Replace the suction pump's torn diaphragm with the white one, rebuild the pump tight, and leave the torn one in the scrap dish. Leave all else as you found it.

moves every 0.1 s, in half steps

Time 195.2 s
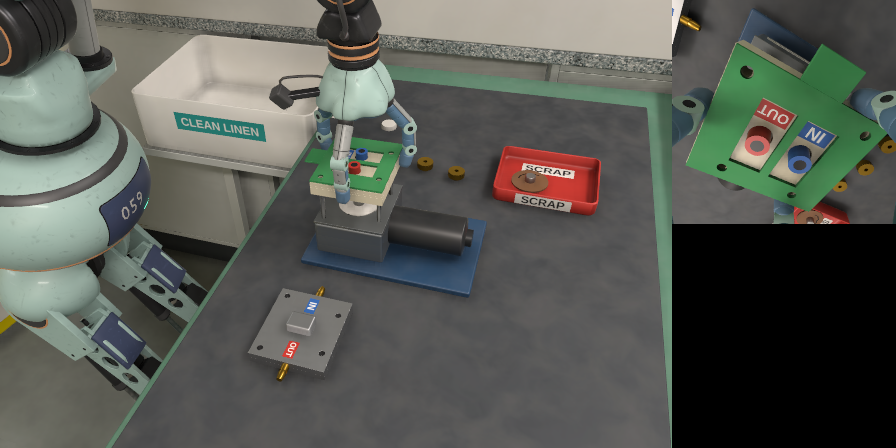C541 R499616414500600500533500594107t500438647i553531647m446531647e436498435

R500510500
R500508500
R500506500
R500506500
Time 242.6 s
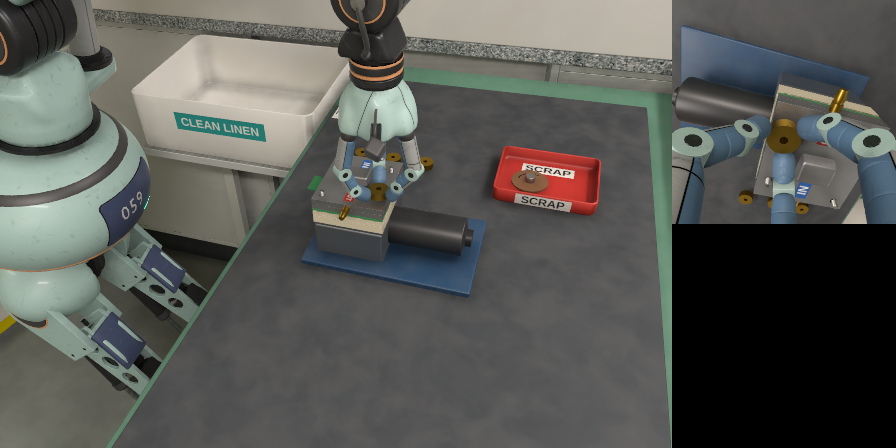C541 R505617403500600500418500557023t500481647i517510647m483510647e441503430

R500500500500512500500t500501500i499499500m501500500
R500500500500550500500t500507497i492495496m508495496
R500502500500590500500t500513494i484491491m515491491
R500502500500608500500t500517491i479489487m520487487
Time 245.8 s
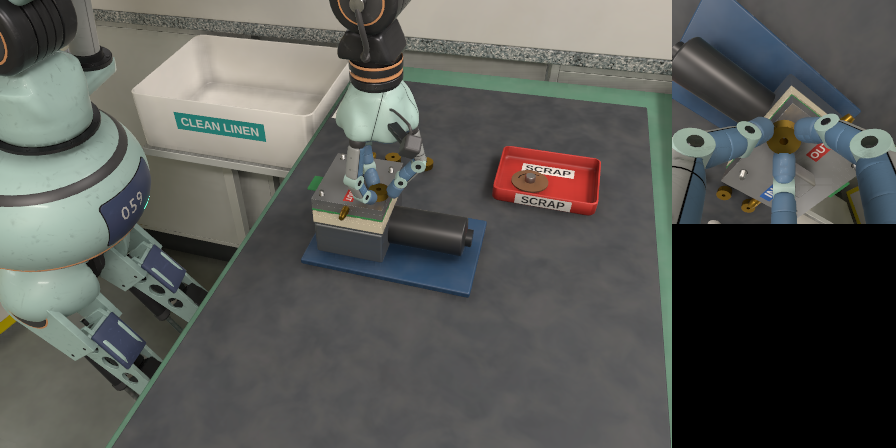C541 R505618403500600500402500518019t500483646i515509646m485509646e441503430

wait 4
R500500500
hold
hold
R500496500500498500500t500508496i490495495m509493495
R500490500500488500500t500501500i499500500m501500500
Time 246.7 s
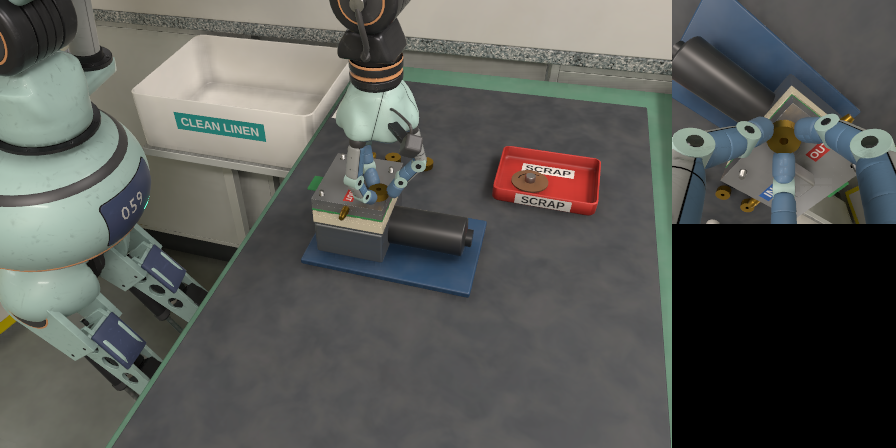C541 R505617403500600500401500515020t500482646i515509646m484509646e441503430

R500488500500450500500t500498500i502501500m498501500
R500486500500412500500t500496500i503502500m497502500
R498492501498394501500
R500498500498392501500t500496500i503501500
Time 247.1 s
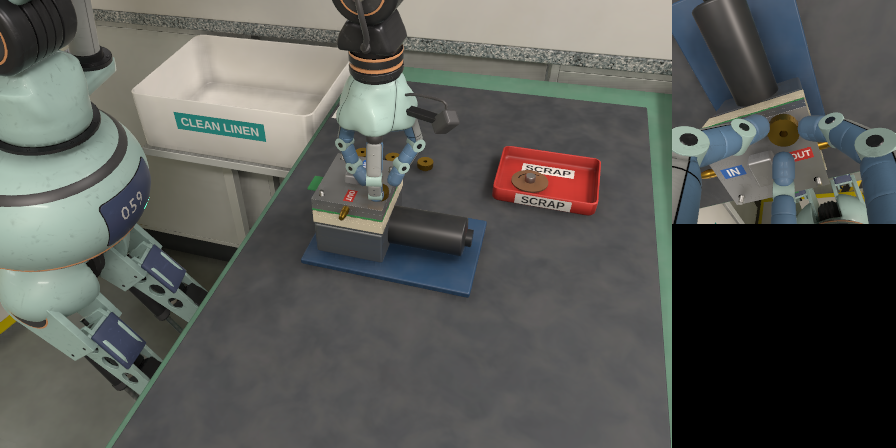C541 R505615403500600500407500462026t500479647i517511646m482510646e440502431

R500500500500388500500i502501500
R500502500500390500500i502501500m499501500
R500500500500390500500
R500500500500392500500
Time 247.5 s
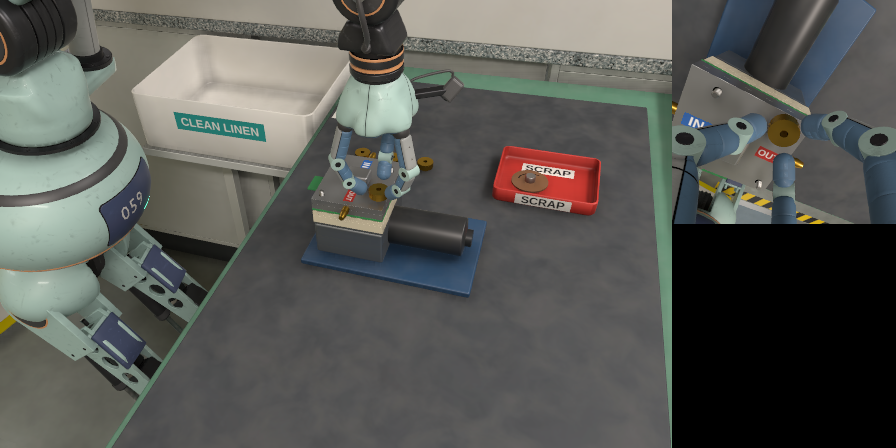C541 R505615403500600500467500406030t500477646i520512646m480511646e440502431

R500500500500392500500
R500500500500388500500
R500500500500388500500
R500500500500390500500
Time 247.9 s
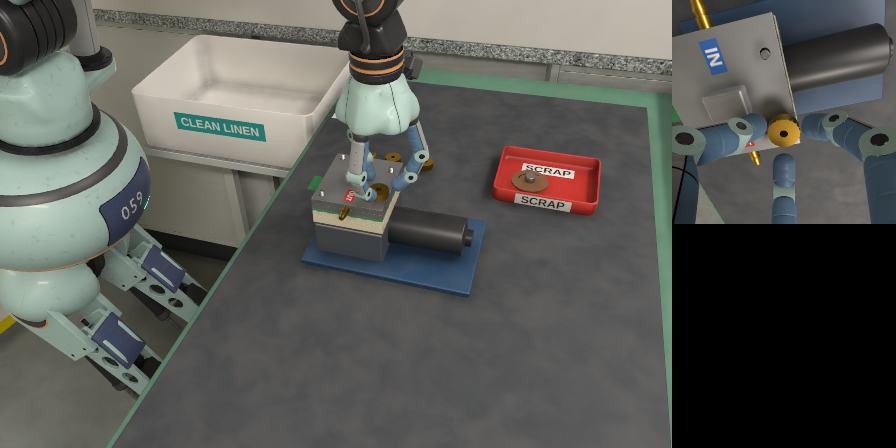C541 R505615403500600500556500417030t500477646i520512646m480512647e440502431

R500500500498390501500
R500500500498388501500
R500500500500390500500
R500500500500392500500
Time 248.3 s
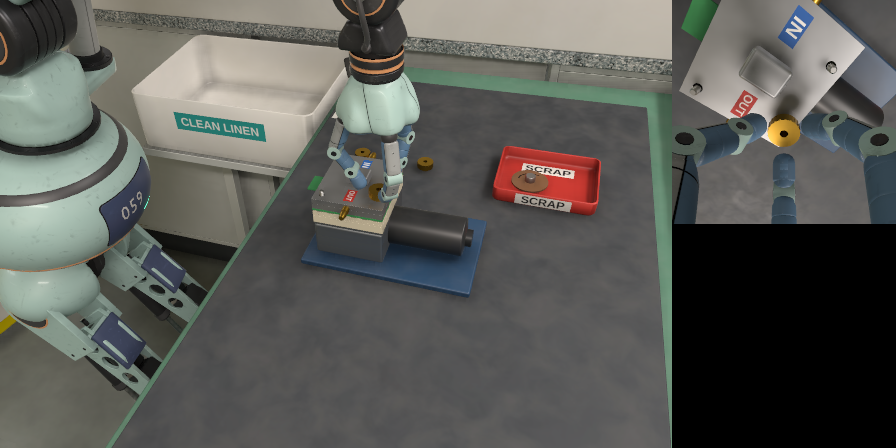C541 R505615403500600500599500486030t500477646i520512646m480512647e440502431

R500500500500390500500
R500500500500390500500
R500500500500388500500
R500500500500390500500
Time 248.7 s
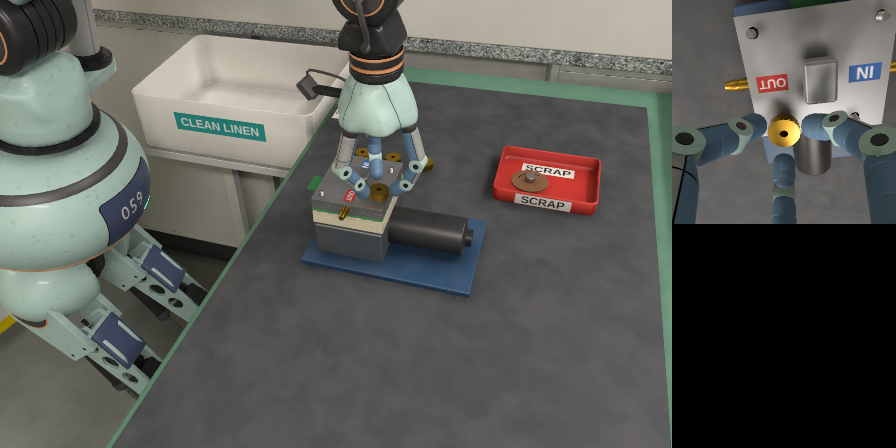C541 R505615403500600500577500564030t500477646i520512646m480512647e440502430

R500500500497390500500
R500500500497390500500
R500500500500390500500
R500500500500390500500
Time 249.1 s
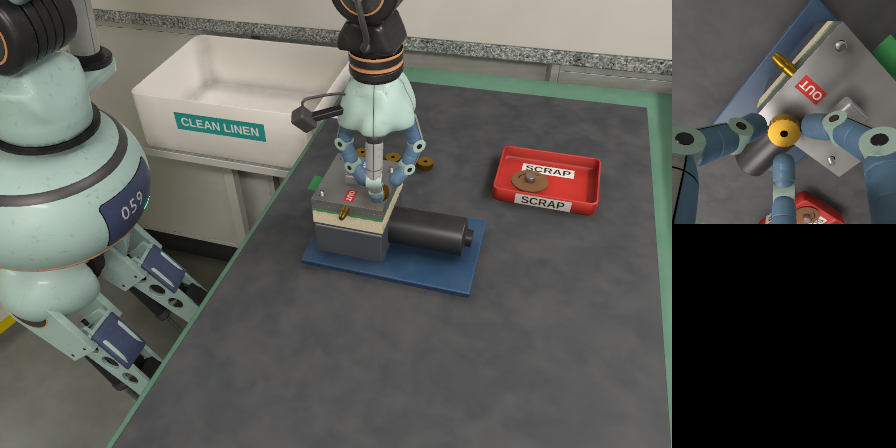C541 R505615403500600500504500600030t500477646i520512646m480512647e440502431

R500500500500390500500
R500502500498390501500
R500510500498390501500
R500518500500396500500
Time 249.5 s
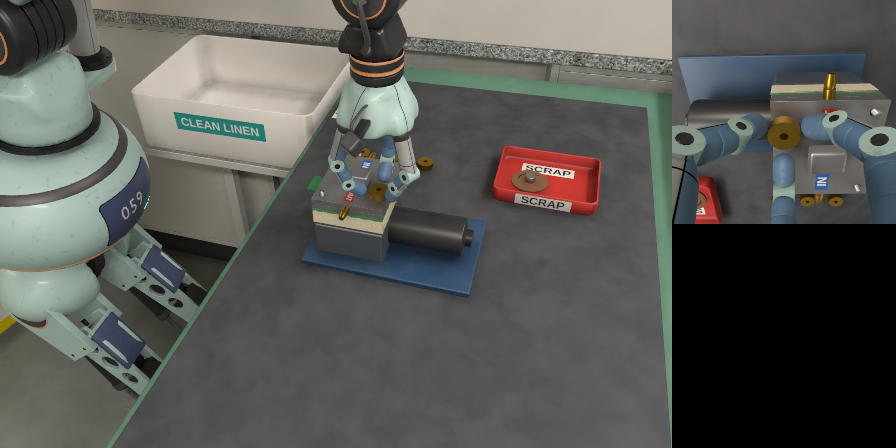C541 R505617403500600500429500570030t500477646i520512646m480512647e441502430

R500514500500436500500
hold
hold
hold
Rt500505500i497498500m504498500
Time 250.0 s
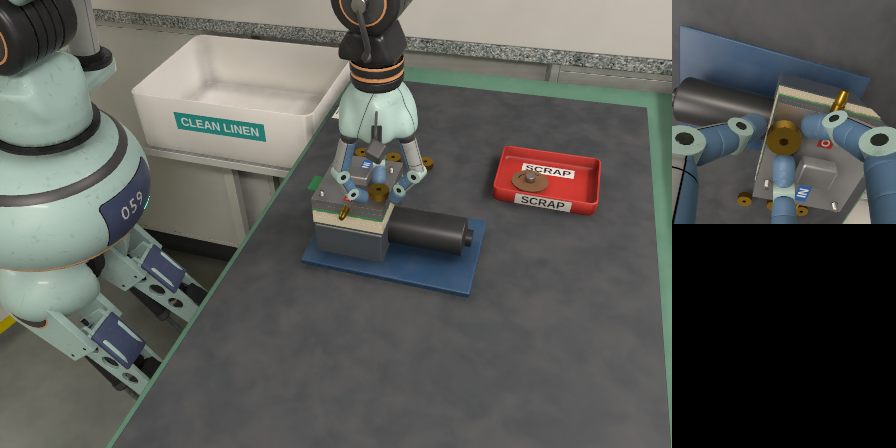C541 R505618403500600500417500556030t500477646i520512646m480512647e442503430

R500500500500502500500
R500500500500504500500t500505500i497498500m504498500
R500500500500512500500t500505500i496498500m504497500
R500500500500548500500t500499500i497498500m500499500
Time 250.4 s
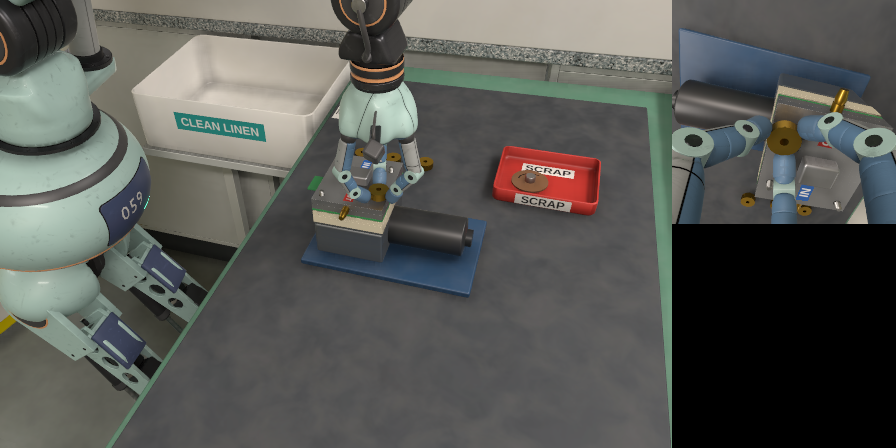C541 R505618403500600500420500560023t500481647i517510646m483510647e442503430

R499500498502586499500t500501499i500499500m501499499
R497500500502602499500t500508496i491495495m510494494
R500500500500606500500t500516493i482491490m519488489
R501500502500606500500t500521490i477489486m525484484
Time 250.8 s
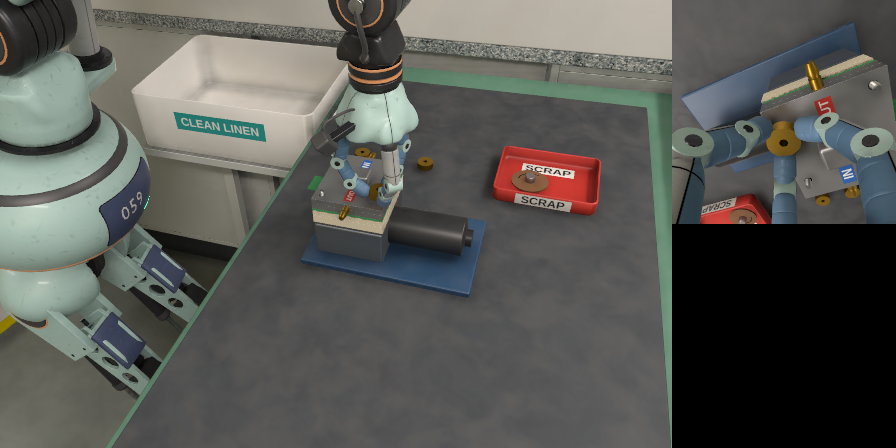C541 R505618403500600500479500598020t500482646i516508646m484510646e441503430

R500500500500606500500
R500500500500608500500t500519490m522485485
R500498500500608500500
R500498500502606499500m522484485
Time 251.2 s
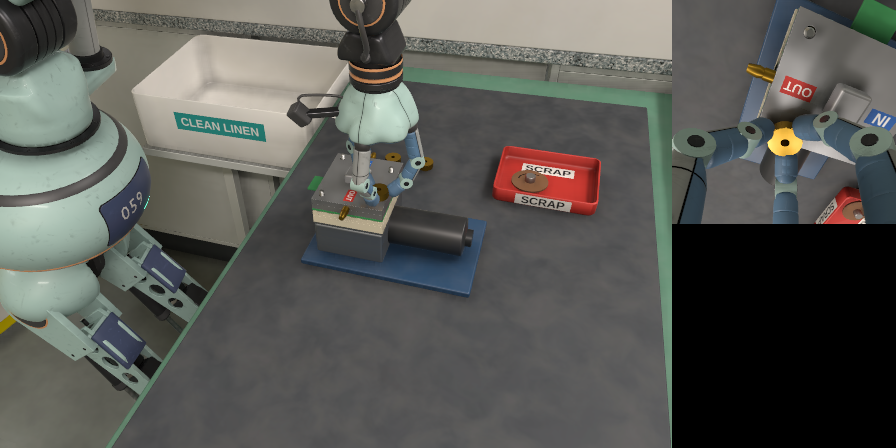C541 R505618403500600499556501583019t500483646i517505645m486512646e441503430

R501500502502606499500i476494487m521482485
R501500502500606500500i475499488m519478485
R502500499500606500500
R502500499502608499500
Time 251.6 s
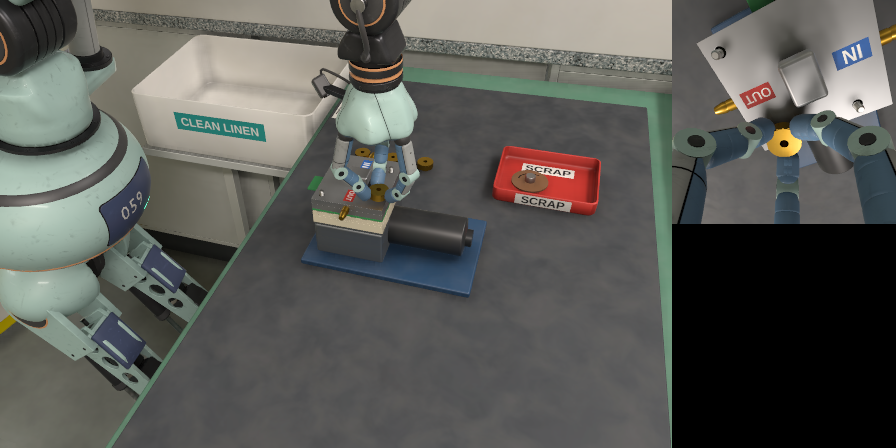C541 R505618403500600500596500528018t500484646i516505645m486512646e442503430

R500500497502608499500i476497487m520479484
R500500497500608500500
R500500497500606500500
R499500496500604500500i476497488m521479484
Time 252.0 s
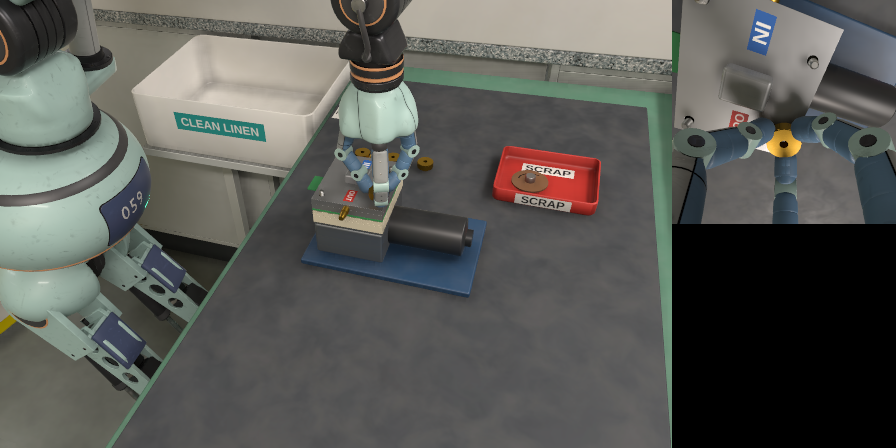C541 R505618404500600500581500441018t500484646i515506645m484511647e442503430

R499500496500606500500
R499500496502608499500
R497500497502606499500
R495500497500608500500i477498487m522479483
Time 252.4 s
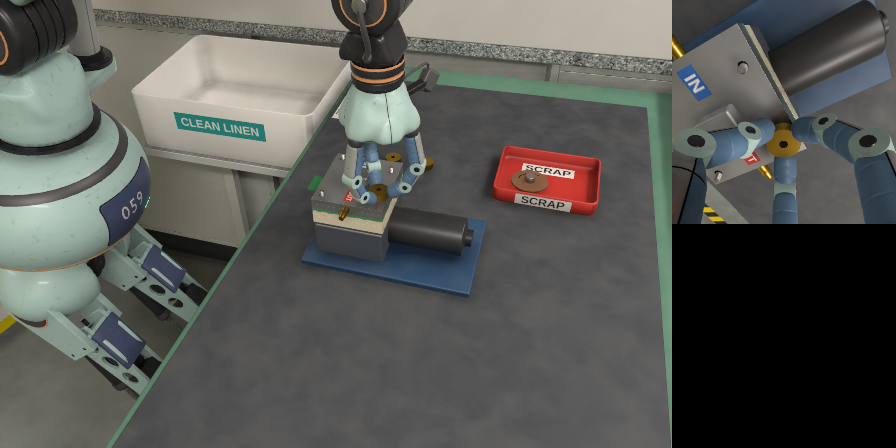C541 R506618403500600500514500401018t500484646i514507645m484511647e442503430

R496500498500608500500
R496500498500606500500
R496500498500608500500
R494500500500606500500i476499488m521478483
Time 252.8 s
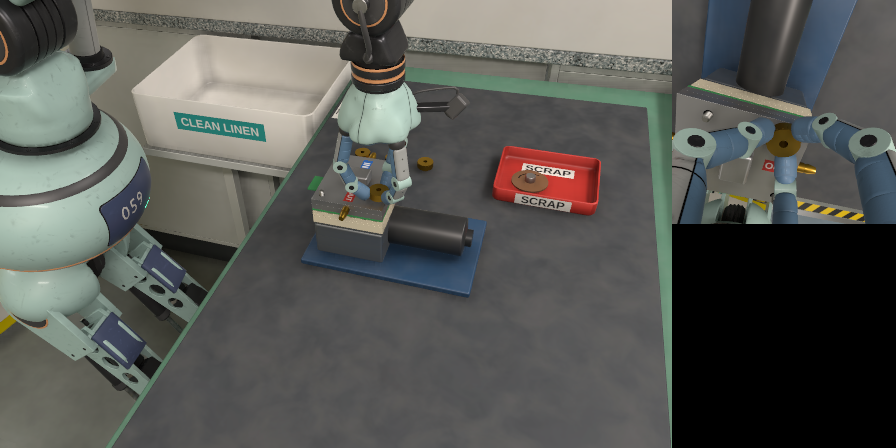C541 R506618403500600500438500421019t500484646i515507645m484511647e442503430

R496500501502600499500
R496500498502564499500t500517491i474501488m524480482
R496500498500522500500i473501487m523482483
hold
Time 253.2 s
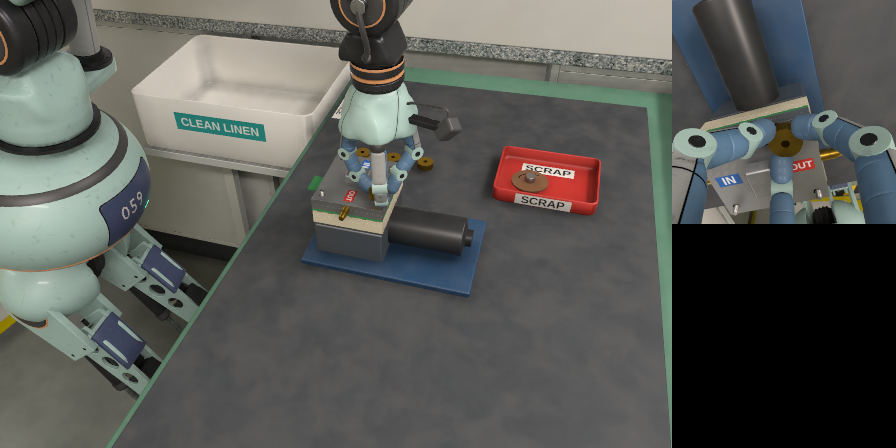C541 R506618403501600500409501458018t500484646i516506645m483508646e442503430

hold
R500500500
Rt500516491i473502487
hold
hold
